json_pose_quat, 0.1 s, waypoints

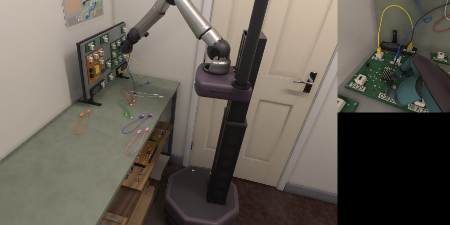R 670 -352 1135, 73 -68 -5, -9 -2 -100, 4, tips 17 33 124, 16 60 125, 7 45 62, -10 43 56, -22 42 51. Base. Camera 144 1252 1667, 9 -84 -53, -99 -15 7
{"arm": {"position": [0.670, -0.352, 1.135], "rotation": [0.250, -0.312, 0.655, -0.641], "gripper": 0.004, "thumb": [0.017, 0.033, 0.124], "index": [0.016, 0.060, 0.125], "middle": [0.007, 0.045, 0.062], "ring": [-0.010, 0.043, 0.056], "little": [-0.022, 0.042, 0.051]}, "base": [0.000, 0.000, 0.000]}

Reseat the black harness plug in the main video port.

{"arm": {"position": [0.679, -0.352, 1.136], "rotation": [0.254, -0.315, 0.654, -0.639], "gripper": 0.000, "thumb": [0.016, 0.058, 0.114], "index": [0.021, 0.034, 0.113], "ring": [-0.011, 0.042, 0.056], "little": [-0.021, 0.041, 0.052]}}
